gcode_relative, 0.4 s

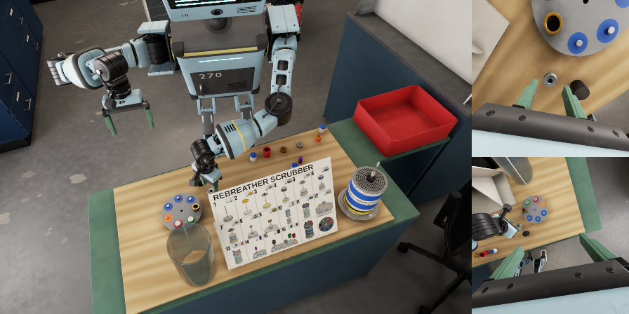R 455 -309 374, 25 3 -97, 14 -99 1, 110. L 502 -94 67, 0 1 -100, -72 -69 0, 49. Base. Camera 1186 -2 1084, -63 2 -78, 9 100 -5

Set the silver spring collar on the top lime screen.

T2 G91 G1 X0.1 Y0.2 Z-7.6
